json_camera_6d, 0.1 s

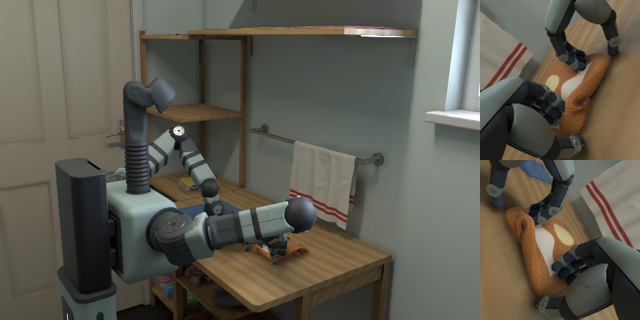R 121 326 1572, 8 88 47, 31 -47 83, 34, tips 12 16 104, 18 62 105, 3 63 105, -10 63 102. L 48 304 1636, 24 93 30, -95 28 -13, 34, tips 12 -16 104, 18 -63 105, 3 -63 105, -10 -63 102. Base. Camera 726, 1 -97 -25
{"right": {"position": [0.121, 0.326, 1.572], "rotation": [-0.946, -0.080, 0.314, 0.314, -0.466, 0.827], "gripper": 0.034, "thumb": [0.012, 0.016, 0.104], "index": [0.018, 0.062, 0.105], "middle": [0.003, 0.063, 0.105], "ring": [-0.010, 0.063, 0.102]}, "left": {"position": [0.048, 0.304, 1.636], "rotation": [0.202, 0.253, -0.946, -0.951, 0.283, -0.128], "gripper": 0.034, "thumb": [0.012, -0.016, 0.104], "index": [0.018, -0.063, 0.105], "middle": [0.003, -0.063, 0.105], "ring": [-0.010, -0.063, 0.102]}, "base": [0.000, 0.000, 0.000]}

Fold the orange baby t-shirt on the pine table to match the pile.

{"right": {"position": [0.121, 0.329, 1.574], "rotation": [-0.946, -0.080, 0.313, 0.314, -0.464, 0.828], "gripper": 0.034, "thumb": [0.012, 0.016, 0.104], "index": [0.018, 0.063, 0.105], "middle": [0.003, 0.063, 0.105], "ring": [-0.010, 0.063, 0.102]}, "left": {"position": [0.049, 0.306, 1.636], "rotation": [0.202, 0.253, -0.946, -0.951, 0.282, -0.128], "gripper": 0.034, "thumb": [0.012, -0.017, 0.104], "index": [0.018, -0.062, 0.105], "middle": [0.003, -0.062, 0.105], "ring": [-0.010, -0.063, 0.102]}, "base": [0.000, 0.000, 0.000]}
